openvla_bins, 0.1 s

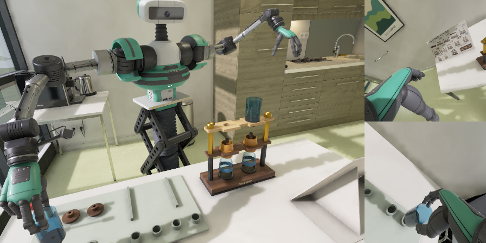R -342 233 499, 6 92 38, 39 33 -86, 51, tips 15 13 124, 24 79 126, 6 79 126, -10 41 57, -21 41 52. L 525 -348 1042, 5 92 38, -61 -28 74, 96, tips 15 12 123, 21 -106 124, 4 -106 125, -13 -107 122, -28 -104 102. Base. Camera 1309, -5 -92 -38

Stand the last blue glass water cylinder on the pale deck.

135 112 126 128 127 128 96 128 128 128 128 128 128 128 128 128 128 128 128 128 128 128 128 128 128 128 128 128 255 128 128 128 128 128 128 128 128 128 128 128 128 128 128 128 128 128 128
